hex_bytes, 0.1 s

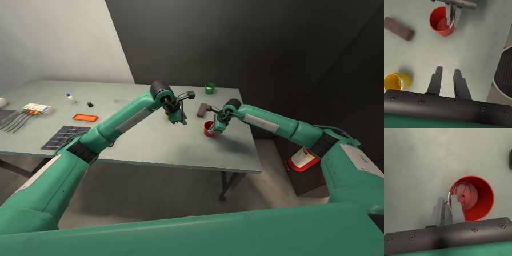R 113 579 490, -36 93 12, 12 -8 99, 13. L -37 451 450, 34 91 25, 3 26 -97, 22. Base. Camera 1513, 0 75 66, 100 0 0

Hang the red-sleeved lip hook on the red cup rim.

7FA8017FE800800800BF1800800800800800800CCF800800800
